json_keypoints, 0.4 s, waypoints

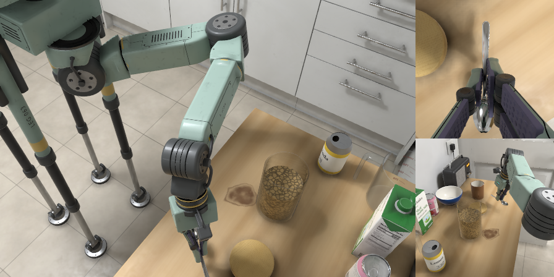R 688 -159 71, 24 -18 -95, -60 -80 0, 5. Camera 876 -412 842, -35 52 -78, 82 57 1
{"arm": {"points": [659.7, -136.9, 185.1, 695.6, -148.8, 70.5, 680.9, -168.5, 70.6]}}

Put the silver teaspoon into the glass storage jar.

{"arm": {"points": [666.6, -44.1, 275.9, 736.5, -45.7, 177.9, 731.4, -65.5, 176.7]}}
